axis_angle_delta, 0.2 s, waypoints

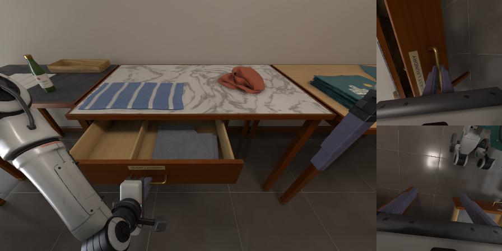R 321 -320 312, 0 0 -100, 0 100 0, 128. L 420 145 49, 77 0 -63, -63 0 -77, 10. Base. Head 0 40. Camera 156 0 541, 77 0 -64, 0 -100 0

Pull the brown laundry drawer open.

right position: -0.1 0.0 0.0; rotation: 0.26 -0.96 0.01 0.1
left position: -1.3 -0.2 0.2; rotation: -0.19 0.98 -0.07 0.6; gripper: 0.0
base: 0.0 0.0 0.0
